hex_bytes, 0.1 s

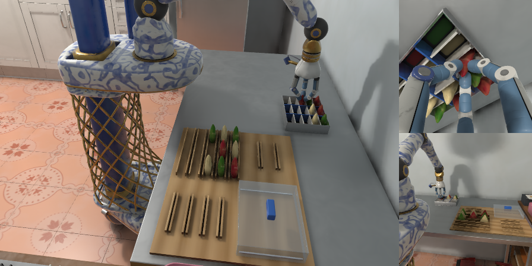R 397 574 1015, 6 100 2, 98 -6 20, 9, tips 0 -13 147, 10 6 146, -11 6 147. Base. Camera 629, 1 60 80, 100 -2 0

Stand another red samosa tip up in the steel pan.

800800800800800800EBE8007F280080280E7FF7FE8107FF800800800
